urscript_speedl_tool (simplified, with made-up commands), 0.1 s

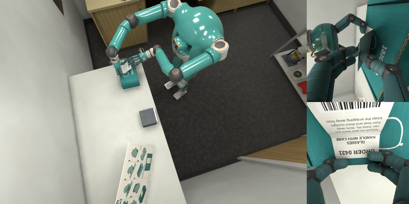R -288 1060 598, 0 100 0, 23 0 -97, 32, tips 0 -25 130, 12 24 130, -12 24 130. L -193 1009 624, -90 26 -35, 26 96 7, 6, tips 0 12 145, 12 -11 146, -12 -11 147. Base. Camera 1145, -1 96 29, 100 1 0

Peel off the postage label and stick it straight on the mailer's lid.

right: speedl(in_tool([0.000, 0.000, 0.000, 0.00, 0.00, 0.00]), a=5)
right: rq_move(183)
right: set_thumb([0.000, 0.000, 0.000])
right: set_index([0.000, 0.000, 0.000])
right: set_middle([0.000, 0.000, 0.000])
left: speedl(in_tool([0.000, 0.000, 0.000, 0.00, 0.00, 0.00]), a=5)
left: rq_move(223)
left: set_thumb([0.000, 0.014, -0.002])
left: set_index([0.000, 0.000, 0.000])
left: set_middle([0.000, 0.000, 0.000])
set_base([0.000, 0.000, 0.00])
